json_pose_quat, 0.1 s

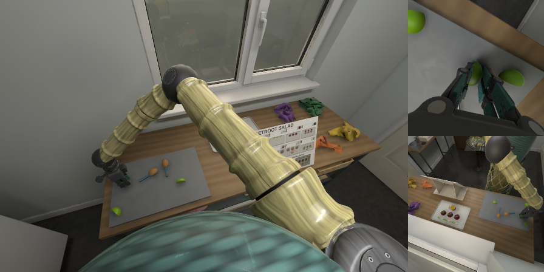R 605 299 30, 0 0 -100, 98 21 0, 21. Base. Head -15 48. Camera 127 -20 821, 65 -17 -74, -26 -97 0
{"arm": {"position": [0.605, 0.299, 0.030], "rotation": [0.002, 0.630, 0.777, -0.001], "gripper": 0.021}, "base": [0.000, 0.000, 0.000], "head": [-0.261, 0.838]}

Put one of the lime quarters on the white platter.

{"arm": {"position": [0.605, 0.299, 0.031], "gripper": 0.016}}
